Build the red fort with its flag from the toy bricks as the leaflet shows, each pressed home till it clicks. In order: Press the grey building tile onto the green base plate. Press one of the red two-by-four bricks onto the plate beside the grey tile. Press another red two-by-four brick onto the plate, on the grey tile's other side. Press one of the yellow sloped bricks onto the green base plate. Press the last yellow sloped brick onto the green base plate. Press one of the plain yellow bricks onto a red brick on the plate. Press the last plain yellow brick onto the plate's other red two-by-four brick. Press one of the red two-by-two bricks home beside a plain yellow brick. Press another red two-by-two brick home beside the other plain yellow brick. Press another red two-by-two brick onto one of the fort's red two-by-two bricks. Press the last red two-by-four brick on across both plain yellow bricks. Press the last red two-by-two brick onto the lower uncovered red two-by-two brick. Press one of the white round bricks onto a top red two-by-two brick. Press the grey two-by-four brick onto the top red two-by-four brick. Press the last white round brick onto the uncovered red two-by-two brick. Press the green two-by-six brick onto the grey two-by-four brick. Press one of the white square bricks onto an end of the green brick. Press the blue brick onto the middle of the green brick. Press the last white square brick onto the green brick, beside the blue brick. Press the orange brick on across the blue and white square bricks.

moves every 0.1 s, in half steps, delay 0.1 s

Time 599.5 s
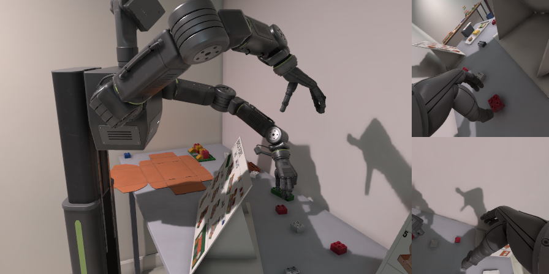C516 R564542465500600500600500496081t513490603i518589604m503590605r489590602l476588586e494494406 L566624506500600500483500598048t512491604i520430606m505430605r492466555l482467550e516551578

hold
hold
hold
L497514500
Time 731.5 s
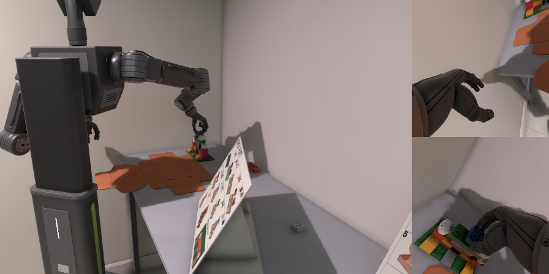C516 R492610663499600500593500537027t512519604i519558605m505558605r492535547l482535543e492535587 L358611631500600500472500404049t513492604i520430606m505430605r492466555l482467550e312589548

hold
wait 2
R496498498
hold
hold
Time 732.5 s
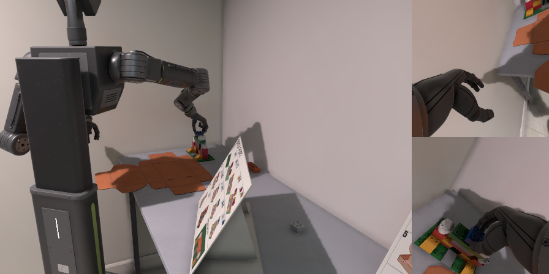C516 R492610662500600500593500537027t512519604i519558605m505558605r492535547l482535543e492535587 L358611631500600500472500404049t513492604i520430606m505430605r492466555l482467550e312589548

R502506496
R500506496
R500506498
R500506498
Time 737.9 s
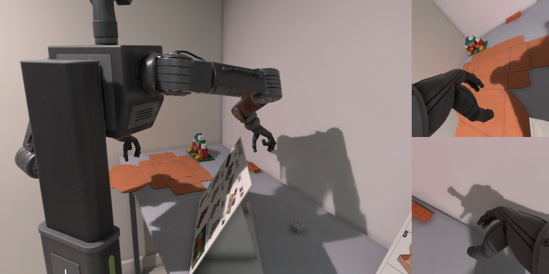C516 R562605563499600499599501515049t512508604i520570605m505570605r492534556l482533550e545530495 L424610561500600500452500412049t513492604i520430606m505430605r492466555l482467550e360589493

B467456480
R494498502499500498500 B471460482
B475465485
B480472488
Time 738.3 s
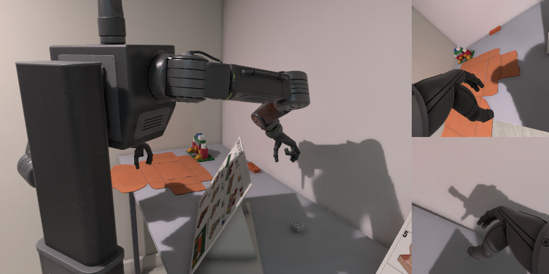C516 R577605534499600499600501509049t512509604i520570605m505570605r492534556l482533550e556530466 L439610540500600500447500415049t513492604i520430606m505430605r492466555l482467550e372589475

B484479491
B489485493
B495492497
hold
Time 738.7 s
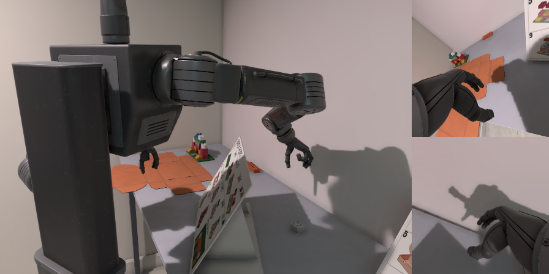C516 R583605520500600499600500507049t512509604i520570605m505570605r492534556l482533550e561530451 L446610530500600500445500417049t513492604i520430606m505430605r492466555l482467550e377589465

hold
hold
hold
hold
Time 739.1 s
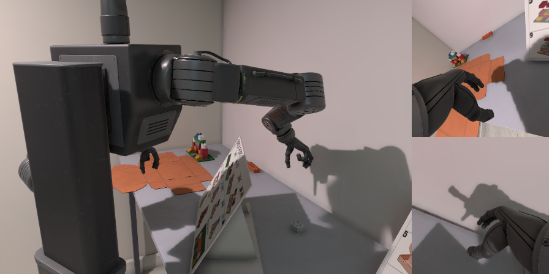C516 R583605522500600499600500507049t512508604i520570605m505570605r492534556l482533550e562530450 L445611531500600500445500417049t513492604i520430606m505430605r492466555l482467550e378589465

hold
hold
hold
R494510479
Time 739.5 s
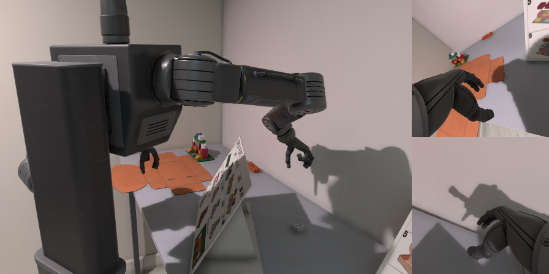C516 R583605521500600499600500507049t512509604i520570605m505570605r492534556l482533550e562530450 L446611530500600500445500417049t513492604i520430606m505430605r492466555l482467550e378589465

R489524453500496500500
R484540422500484500500
R479550401500472500500
R474558389500462500500e528506400
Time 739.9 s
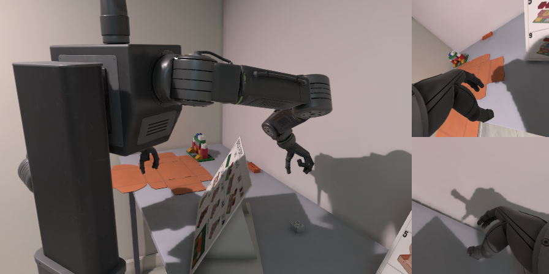C516 R581609513500600499599500511049t512509604i520570605m505570605r492534556l482533550e564530445 L445611530500600500445500417049t513492604i520430606m505430605r492466555l482467550e378589465

R473560386503458501500e524504395
R470562385501456502500
R472562384501458502500
R472560388500458500500
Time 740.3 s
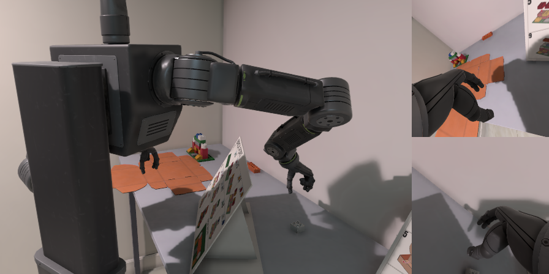C516 R577619495500600500594500534049t512509604i520570605m505570605r492534556l482533550e568532428 L446611530500600500445500417049t513492604i520430606m505430605r492466555l482467550e378589465

R474560394500462500500
R479554418501468502500
R485546441501478502500
R492530469
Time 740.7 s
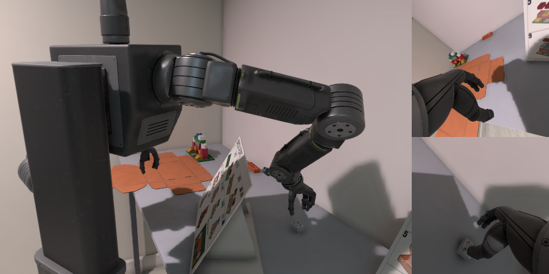C516 R574629479500600500585500553049t512509604i520570605m505570605r492534556l482533550e568534413 L446610530500600500445500417049t513492604i520430606m505430605r492466555l482467550e378589465

hold
hold
hold
R497498499
hold
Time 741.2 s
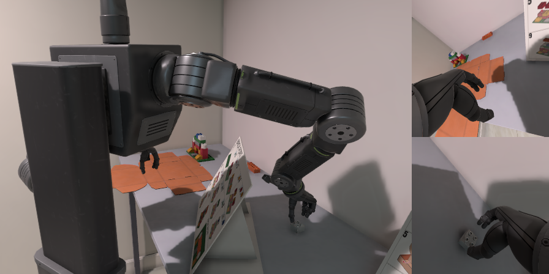C516 R573632476500600500583500556049t512509604i520570605m505570605r492534556l482533550e568535411 L446611530500600500445500417049t513492604i520430606m505430605r492466555l482467550e378589465

R497506499500504500500t500505500i500495500m500495500e501500513
R497522497500510500500
R495534498500514500500t500505500
R495540498499514498500t500504500i500495500m501496500
R497532499499510498500t500504500i500495500m501496500
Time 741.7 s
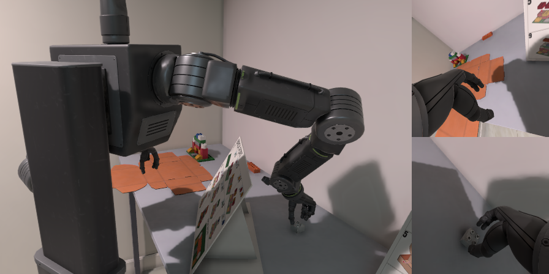C516 R573635476499600500585500552040t512513604i519565605m505566605r492534556l482533550e568537413 L446611530500600500445500417049t513492604i520430606m505430605r492466555l482467550e378589465

Rt500504500i500495500m500496500
R497508499t500504500i500495500m500496500
R497502499500502500500t500504500i500495500m500496500
Rt500504500i501500500m500496500
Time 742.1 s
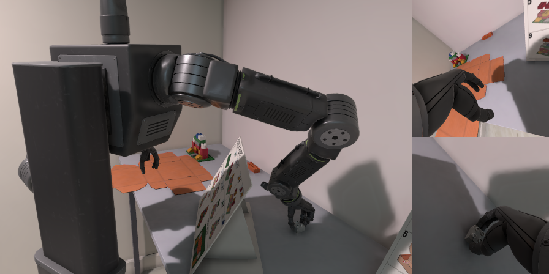C516 R573639476500600500587500548031t512517604i520560605m505561605r492534556l482533550e567540416 L446611530500600500445500417049t513492604i520430606m505430605r492466555l482467550e378589465

Rt500499500m500496500
Rt501503500i500497500m500499500
Rt501509498i499493499m500497499r500500498l500500498
R499494498t501516496i499491498m500495498
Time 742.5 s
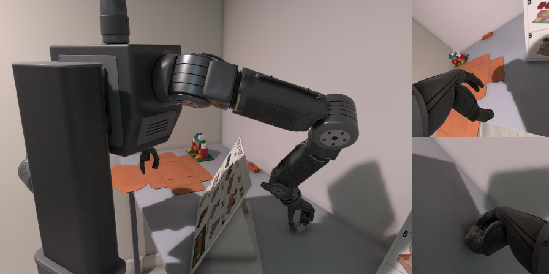C516 R573639476500600500588500548030t512517605i520559605m505559605r492534556l482533550e567540416 L446611530500600500445500417049t513492604i520430606m505430605r492466555l482467550e378589465

R498472501t501516496m500494498r500500497
R501444508502504499500t501516497i499491498m499493498l500500498
R506416530502514499500r500500498
R511402554500524500500r500500498l501500498e510460520
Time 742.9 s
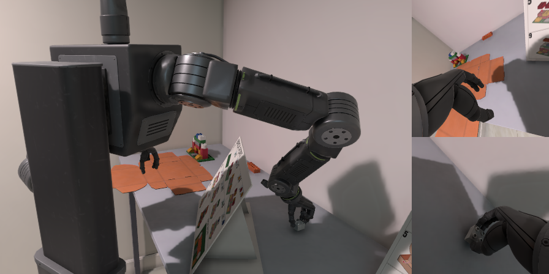C516 R573636477500600500588500548027t512519604i520558605m506559605r492534553l482533548e567538414 L446611530500600500445500417049t513492604i520430606m505430605r492466555l482467550e378589465

R517400579500530500500t502516496m500493498r499500498l501500498e509462548
R520406596498532501500e504470569
R523410605500532500500r500500498l500500498e500472580
R524414607500532500500
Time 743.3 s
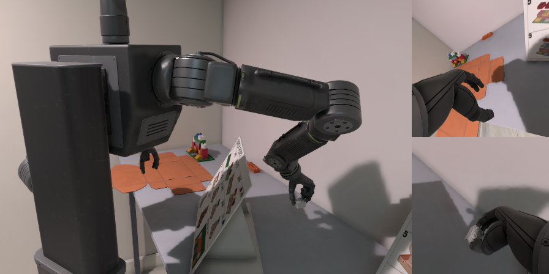C516 R576620487500600500594500534027t512519605i520558606m505558605r492533551l483533546e569532420 L446611530500600500445500417049t513492604i520430606m505430605r492466555l482467550e378589465

R524416607500532500500
R522420601500532500500r500501498l500501499e485472595
R516432588500526500500e482464589
R513446568499518498500e483462574
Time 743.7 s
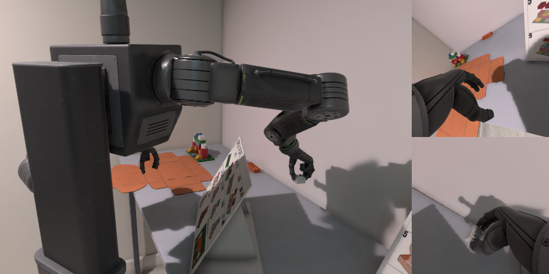C516 R580607505500600500599500516027t512519605i520558606m505559605r492534549l482533544e567528434 L446611530500600500445500417049t513492604i520430606m505430605r492466555l482467550e378589465

R508466542e486472551
hold
Rt502515496r499501499l500501499
R500496500502500499500
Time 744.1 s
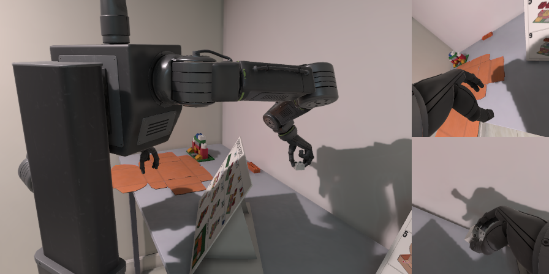C516 R582600514500600499600500508027t512519605i520558606m505559605r492534548l482534544e565523443 L445610530500600500445500417049t513492604i520430606m505430605r492466555l482467550e378589465

hold
R497498499
hold
B501502501
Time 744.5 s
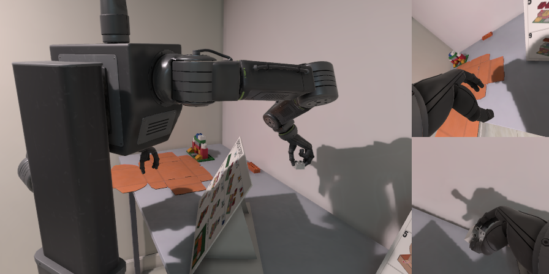C516 R582600514500600500600500508027t512519604i520558606m505558605r491535547l482535543e565523444 L446611530500600500445500417049t513492604i520430606m505430605r492466555l482467550e378588465

B505506503
B509513506
B514521509
B519529512
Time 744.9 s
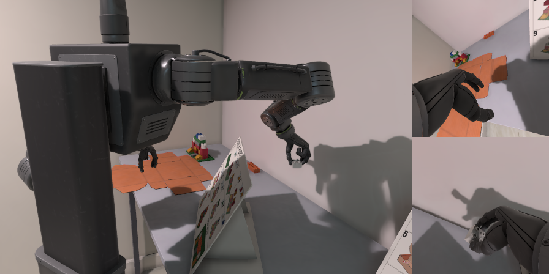C516 R580600519500600500600500509027t512519604i520558606m505558605r491535547l482535543e564523448 L443610534500600500446500416049t513492604i520430606m505430605r492466555l482467550e376588467

B524535515
B527540517
B531545519
B533550521
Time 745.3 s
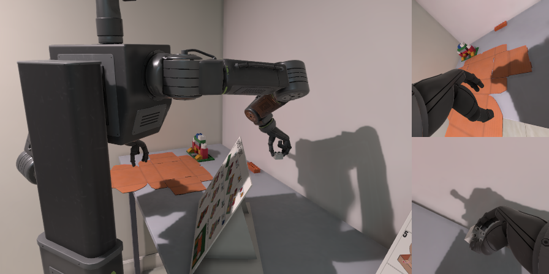C516 R568600544500600500599500514027t512519604i520558606m505558605r491535547l482535543e556523469 L430611552500600500450500413049t513492604i520430606m505430605r492466555l482467550e368588480

B535554523
B537556524
B539558525
B539559526
